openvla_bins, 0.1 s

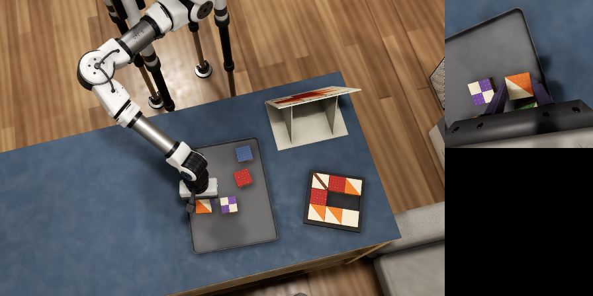R -61 180 1436, 9 58 81, -100 7 6, 49. Base. Camera 1433, -7 -34 -94

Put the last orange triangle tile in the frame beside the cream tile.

127 124 118 128 128 128 87 128 128 128
